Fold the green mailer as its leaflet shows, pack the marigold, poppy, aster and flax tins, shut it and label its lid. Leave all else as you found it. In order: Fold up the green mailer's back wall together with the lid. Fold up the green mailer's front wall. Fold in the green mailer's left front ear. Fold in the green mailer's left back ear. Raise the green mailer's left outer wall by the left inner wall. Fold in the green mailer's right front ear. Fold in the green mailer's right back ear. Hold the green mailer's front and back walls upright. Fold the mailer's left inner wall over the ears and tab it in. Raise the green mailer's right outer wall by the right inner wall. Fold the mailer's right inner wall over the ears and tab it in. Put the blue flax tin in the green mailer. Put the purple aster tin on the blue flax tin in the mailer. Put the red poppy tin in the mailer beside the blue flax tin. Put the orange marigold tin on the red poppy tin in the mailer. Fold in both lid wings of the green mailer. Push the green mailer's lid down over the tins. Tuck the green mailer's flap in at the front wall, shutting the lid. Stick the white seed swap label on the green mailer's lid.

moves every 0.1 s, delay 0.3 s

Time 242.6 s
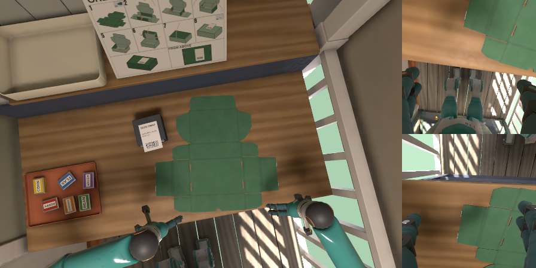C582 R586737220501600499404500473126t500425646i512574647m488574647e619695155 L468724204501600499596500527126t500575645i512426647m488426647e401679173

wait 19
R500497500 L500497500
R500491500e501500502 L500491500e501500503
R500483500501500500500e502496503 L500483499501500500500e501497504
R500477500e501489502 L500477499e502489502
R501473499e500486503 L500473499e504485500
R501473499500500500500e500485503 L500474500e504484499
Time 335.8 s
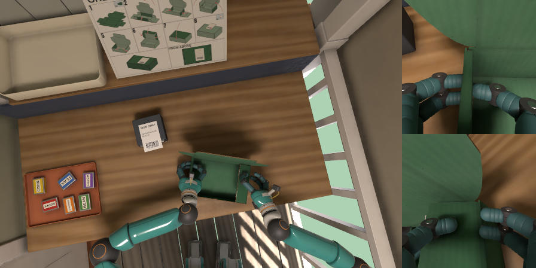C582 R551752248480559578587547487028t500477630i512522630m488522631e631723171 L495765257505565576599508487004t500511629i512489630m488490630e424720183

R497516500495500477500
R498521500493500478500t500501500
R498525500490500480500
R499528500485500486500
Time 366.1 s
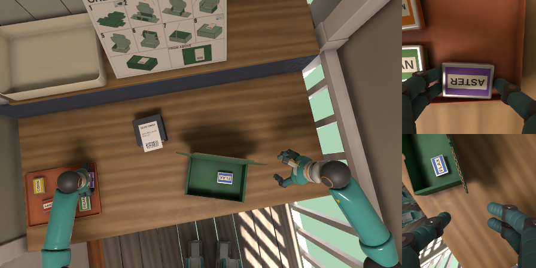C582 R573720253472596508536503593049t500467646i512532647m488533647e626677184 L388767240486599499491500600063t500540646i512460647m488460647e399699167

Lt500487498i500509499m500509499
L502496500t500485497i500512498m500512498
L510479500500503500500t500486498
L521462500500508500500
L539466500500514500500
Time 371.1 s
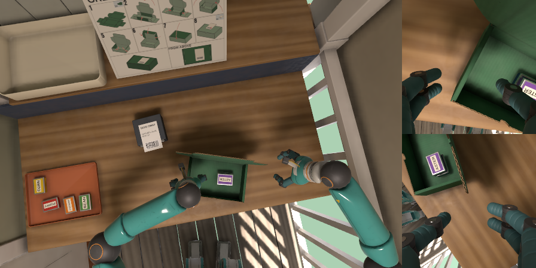C582 R573720253472596508536503593049t500467646i512532647m488533647e626677184 L482743241495599513592500539074t500546645i512455646m488455647e425696190

L437503493499480500500
L437505490499480501500
L438506488500480501500
L439506487500481500500
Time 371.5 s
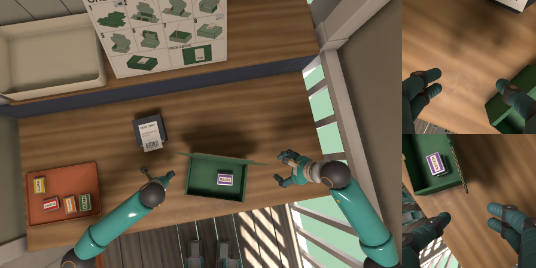C582 R573720253472596508536503593049t500467646i512532647m488533647e626677184 L458744239492599512579499561074t500546645i512455646m488455647e408694178

L439506486500481500500
L438506486500480500500
L439506486500480500500
L438506486500481500500
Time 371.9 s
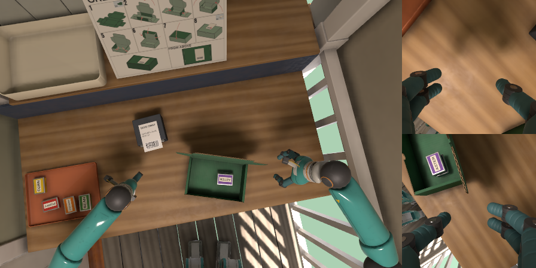C582 R573720253472596508536503593049t500467646i512532647m488533647e626677184 L430746234489599508557500582074t500546645i512455646m488455647e396691164

L438506486500481501500
L439506486500480501500
L439507486500480500500
L439506485500481500500
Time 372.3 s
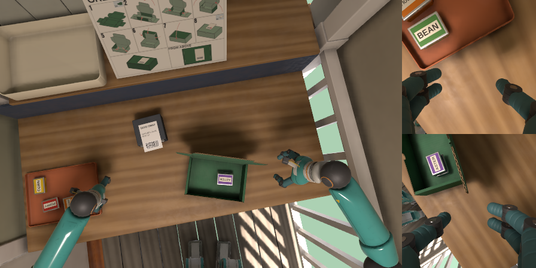C582 R573720253472596508536503593049t500467646i512532647m488533647e626677184 L400749226487599504527500596074t500546645i512455646m488455647e389686152

L439506485500481500500
L438506486500480501500
L438507486500480501500
L443506487500482500500
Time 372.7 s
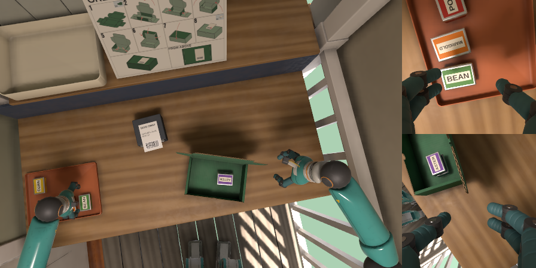C582 R573720253472596508536503593049t500467646i512532647m488533647e626677184 L376752220486599500501500600074t500546645i512455646m488455647e387684146

L465504492500489500500
L489502497
hold
L501499501
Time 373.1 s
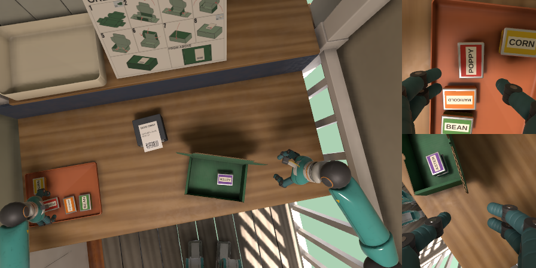C582 R573720253472596508536503593049t500467646i512532647m488533647e626677184 L351754214488599496473500596074t500546645i512455646m488455647e388687148

hold
L500503501t500496500i500505500m500504500
L500518502t500488500i500512500m500512500
L500532502t500488500i500512500
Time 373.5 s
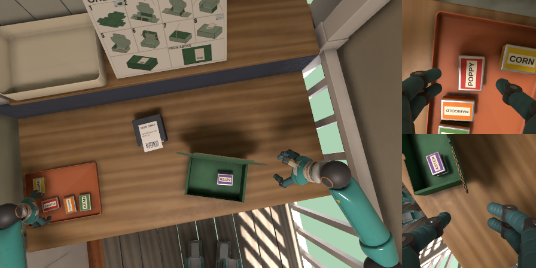C582 R573720253472596508536503593049t500467646i512532647m488533647e626677184 L350754214487599496472500596074t500546645i512455646m488455647e388687148

L500530502t500488500i500512500m500512500
L500520501t500488500i500512500m500512500
L500509500t500489500i500512500m500513500
L500503499t500495499i500503500m500503499
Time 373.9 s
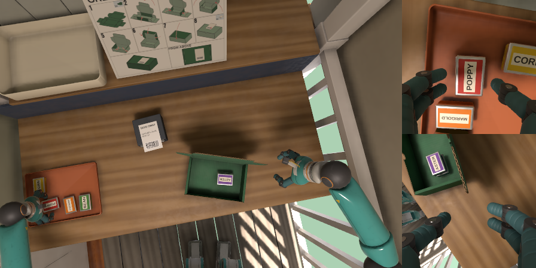C582 R573720253472596508536503593049t500467646i512532647m488533647e626677184 L350765215487599496472500596050t500533646i512467646m488466647e389693150

Lt500487495i500509497m500508497
Lt500479492i500515495m500514495
Lt500479492m500515495
Lt500478493i500517496m500517496
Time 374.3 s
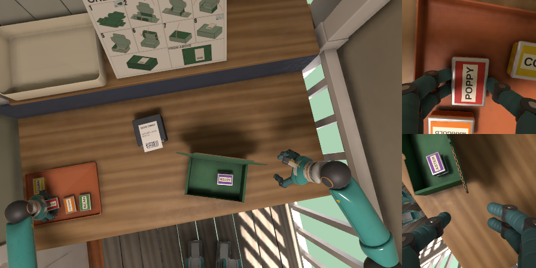C582 R573720253472596508536503593049t500467646i512532647m488533647e626677184 L350767215487599496472500596042t500530646i512471647m488471647e389694151

L500500500
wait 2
L508478502500502500500
L518459504500506500500
L536465508500513501500
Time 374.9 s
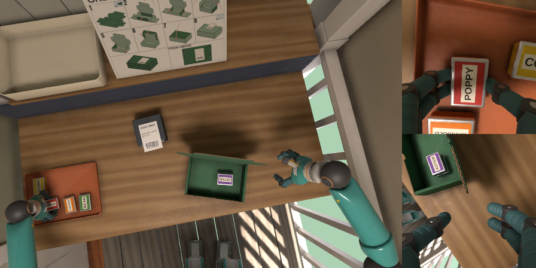C582 R573720253472596508536503593049t500467646i512532647m488533647e626677184 L350767215487599496472500596040t500528645i512471646m488471647e389694151

L552484511500519500500
L558493513500521499500
L559493514500521499500
L559493514500521500500e503498507
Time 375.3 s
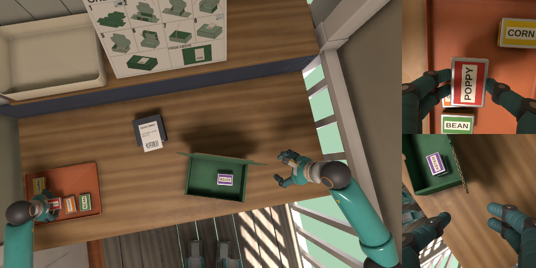C582 R573720253472596508536503593049t500467646i512532647m488533647e626677184 L365754218486599499490500600040t500528645i512471646m488471647e387685146

L559493514500521500500e505500512
L559494513499521499500
L559494513499521499500
L560493514500521500500
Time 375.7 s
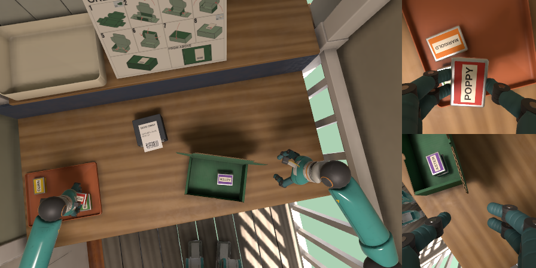C582 R573719253472596508536503593049t500467646i512532647m488533647e626676184 L394751225486599504526500597040t500528645i512471646m488471647e388684149

L559493514500521500500
L559493513500521499500
L559493513500521499500
L559493514500521500500
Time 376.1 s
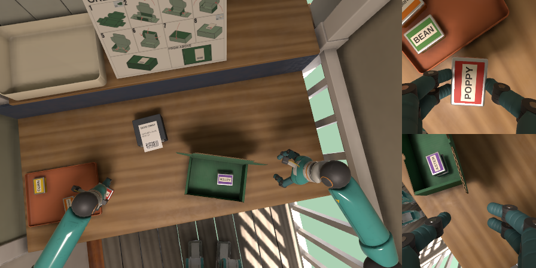C582 R573720253472596508536503593049t500467646i512532647m488533647e626676184 L417748231487599507552501585040t500528645i512471646m488471647e393689159

L559494513500521500500
L559494511500521499500i500518495
L560495509500521499500
L560495506500522500500
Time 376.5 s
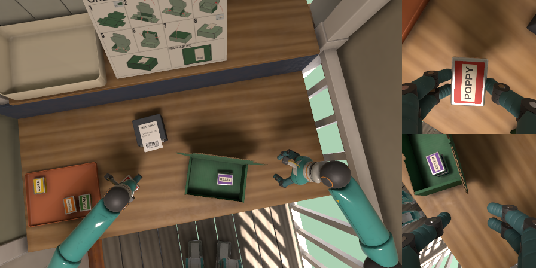C582 R573720253472596508536503593049t500467646i512532647m488533647e626676184 L443745237491599511577500564040t500528645i512471646m488471647e402693172

L560496503500522500500
L561498499500521500500
L561499496500521500500
L560499494500521499500
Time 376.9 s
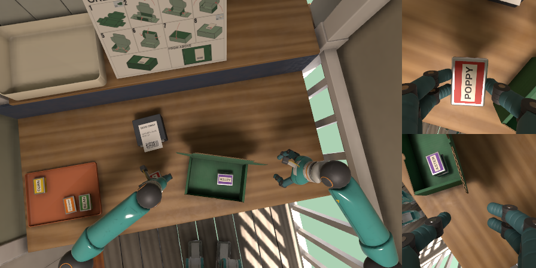C582 R573720253472596508536503593049t500467646i512532647m488533647e626676184 L469743240495599513593500536040t500528645i512471646m488471647e416696184

L559501493500521499500
L555510492500519500500
L548522493500517500500
L529540496500510500500
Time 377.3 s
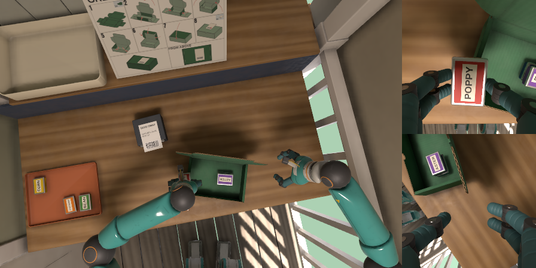C582 R573720253472596508536503593049t500467646i512532647m488533647e626676184 L496743237500599514600500504040t500528645i512471646m488471647e432698193

L510552499501504499500
L500546500
L499529500
L500514500
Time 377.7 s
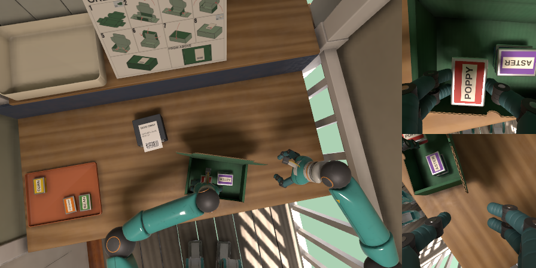C582 R573720253472596508536503593049t500467646i512532647m488533647e626676184 L510759236502599514599500488040t500528645i512471646m488471647e442706195

hold
hold
hold
L499501500499500501500t500484496i500514497m500513497
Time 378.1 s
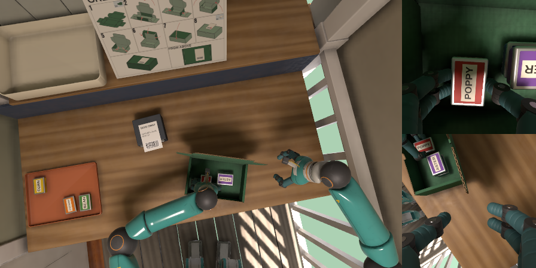C582 R573719253472596508536503593049t500467646i512532647m488533647e626676184 L510767236502599515599500488040t500528645i512471646m488471647e442709193

L499500500t500494499i500505499m500504499
Lt500501500i500499500m500499500
L499499500t500502500i500498500m500498500
Lt500503500i500497500m500497500
L500495500t500503500i500496500m500496500
